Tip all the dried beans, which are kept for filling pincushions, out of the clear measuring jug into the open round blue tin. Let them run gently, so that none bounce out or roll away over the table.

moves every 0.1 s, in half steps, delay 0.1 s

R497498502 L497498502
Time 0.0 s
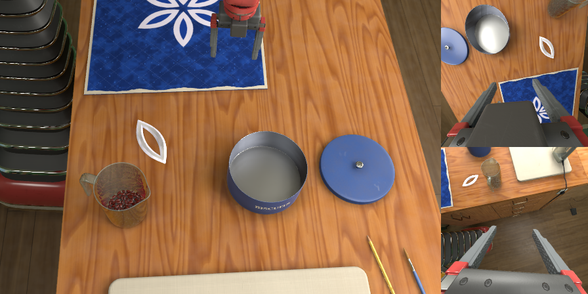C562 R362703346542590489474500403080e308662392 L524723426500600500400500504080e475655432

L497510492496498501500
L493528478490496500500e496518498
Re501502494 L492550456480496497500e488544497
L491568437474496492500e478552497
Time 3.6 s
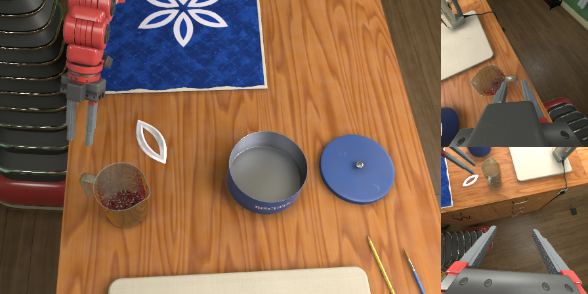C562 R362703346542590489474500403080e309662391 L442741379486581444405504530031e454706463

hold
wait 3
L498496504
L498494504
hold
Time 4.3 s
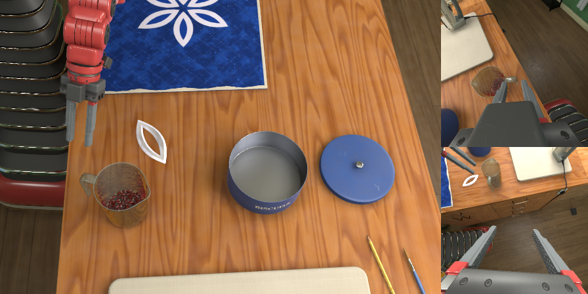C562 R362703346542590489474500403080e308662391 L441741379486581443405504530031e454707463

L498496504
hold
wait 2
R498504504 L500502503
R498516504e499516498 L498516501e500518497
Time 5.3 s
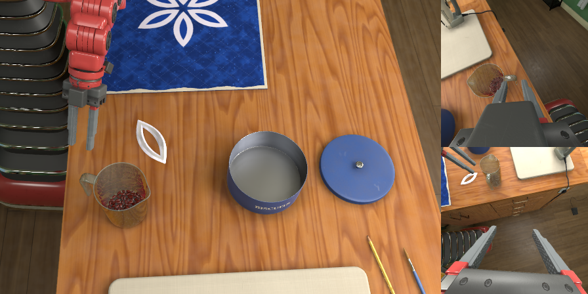C562 R362710347542590489474500403080e308667392 L441747379486581443405504530031e454711463

R497556502e499558498 L498556504e499558498
R497552502e499556498 L498552504e500556497
R498554504e499556498 L500552503e500556497
R500554503e500556497 L498554501e500556497
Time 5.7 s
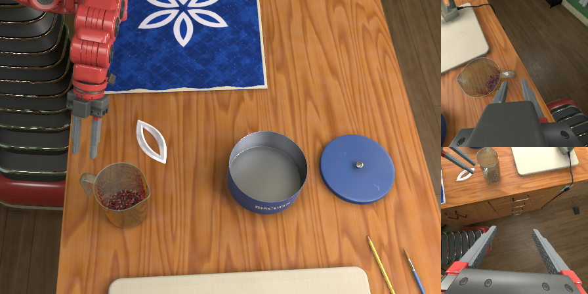C562 R362720346542590489474500403080e308677392 L441757379486581443405504530031e454722463

R500546503e500552497 L498546501e502552493
R500532503e501540494 L497532502e505540494
Le502524496
hold
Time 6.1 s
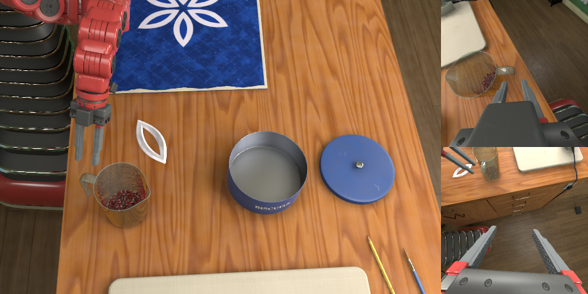C562 R362728346542590489474500403080e308686392 L441765379486581443405504530031e454730463

L500498503
hold
R497498502
hold
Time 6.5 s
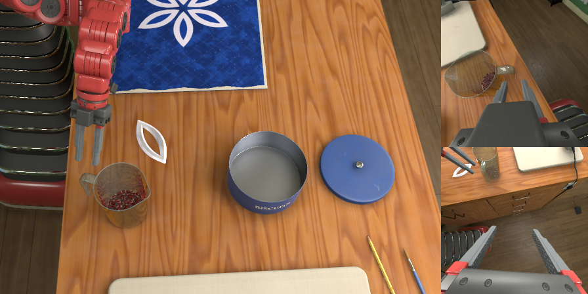C562 R362728347542590489474500403080e308687391 L441765379486581443405504530031e454732463

L498504497
L493520488
L490540477
L488556467
L489560461e473544467
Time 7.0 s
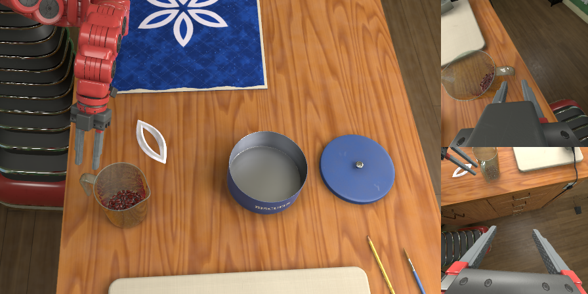C562 R362728347542590489474500403080e308687391 L441769377485581443405504530031e453733461

L489558461500500500500e474548462
L489552466e475544466
L490540473
L493526480
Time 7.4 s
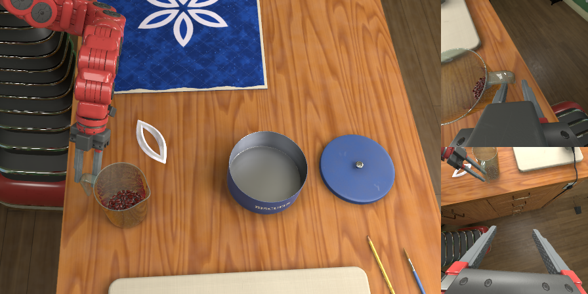C562 R362728346542590489474500403080e308687391 L439779370484581443405503530031e449741456

L496514491
hold
hold
L498498501500500500469
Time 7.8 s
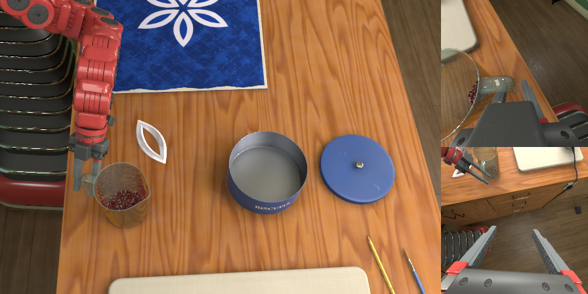C562 R362728346542590489474500403080e308687391 L438783367485581443405503530031e447743454

hold
hold
hold
hold
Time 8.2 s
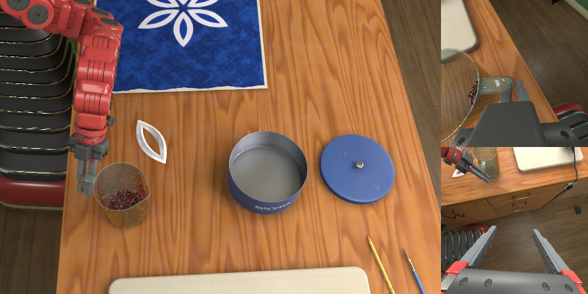C562 R362728346542590489474500403080e308687391 L438783367485581443405503530010e447743453

hold
hold
hold
L500478503
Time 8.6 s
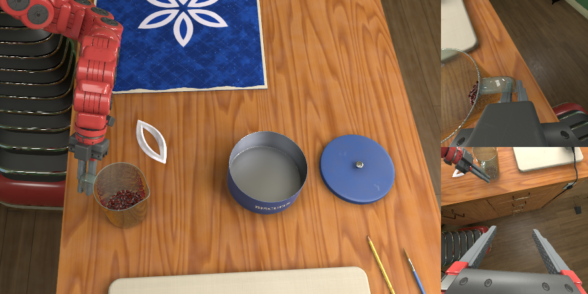C562 R362728347542590489474500403080e308687391 L438783367485581443405503530010e447743454

L503458500500498500500
L517434490499488498500
L535424477499478498500
L553428463498466501500
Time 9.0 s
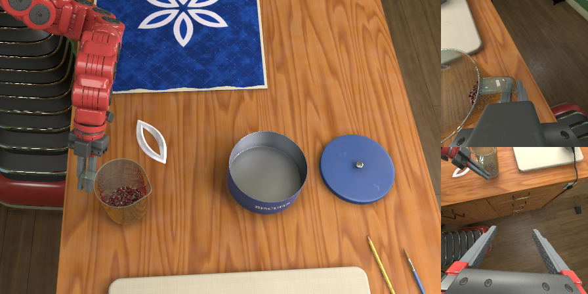C562 R362728346542590489474500403080e308687391 L440777366487581443404503526010e449741452

L564440455498460504500
L571452452500454507500
L574462452500454510500
L575466454500454513500
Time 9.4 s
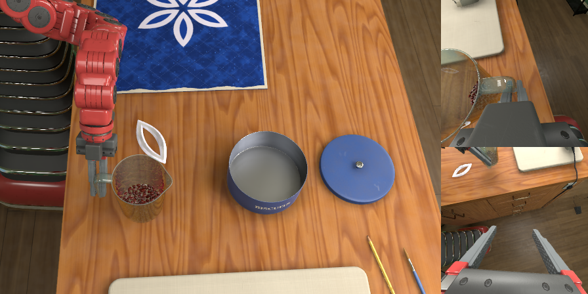C562 R362728346542590489474500403080e308687391 L451767359497581442400499503010e452734444

L578470454496454515500
L581474455495454514500
L584474455495454514500
L587472456492456513500
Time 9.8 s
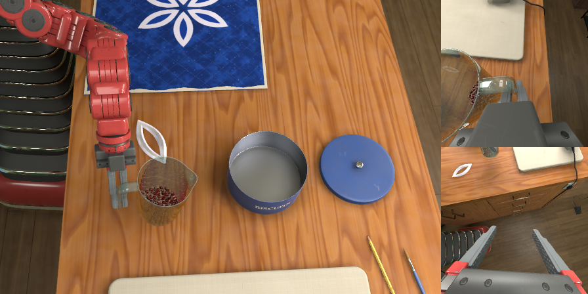C562 R362728346542590489474500403080e308687392 L465763350504581441403488477010e453730436

L589472459494456515500
L590470460491456514500
L591470462491454514500
L594470465488454514500
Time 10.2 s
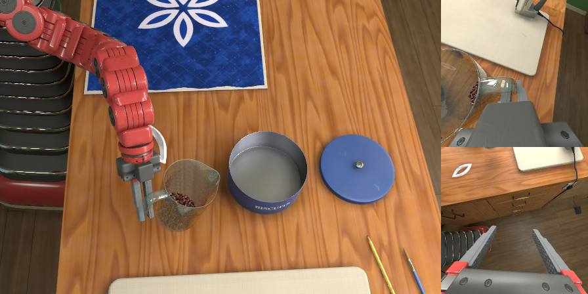C562 R362728346542590489474500403080e308687392 L480759342510579440414476454010e453725426

L598468467488454514500
L597468470485456514500e488450437
L597470473485456514500e492446436
L596468476484456512500e499442441
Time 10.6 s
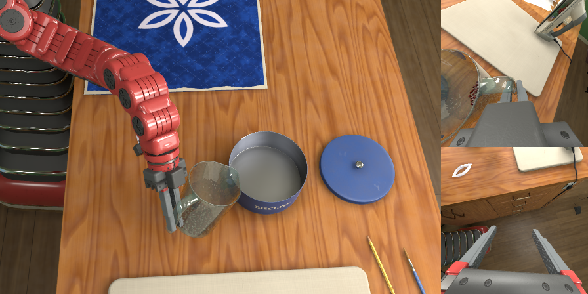C562 R362728346542590489474500403080e308687392 L497754336517576437431463437010e453718416

L597470480484456512500e509438446
L598468484481458512500e517432460
L598470487478460511500
L593468491477460512500
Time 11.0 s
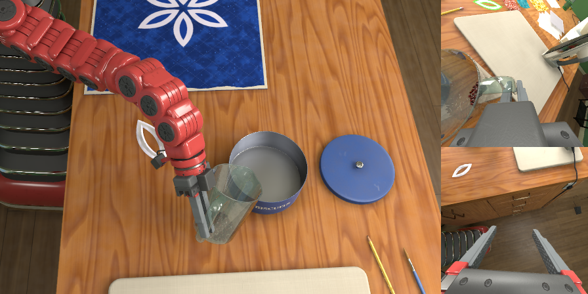C562 R362728346542590489474500403080e308687392 L513750331526571435452451427010e455708407

L592466494476460511500
L589464499473462510500
L588464504472464509500
L581468512469466508500
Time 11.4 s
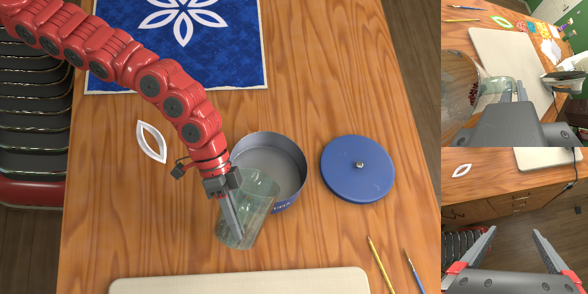C562 R362728346542590489474500403080e308687392 L529746329536563431473437428010e462696405

L575464514466470508500
L563468518463474507500
L552470519463478507500
R497498502 L537474520466484505500
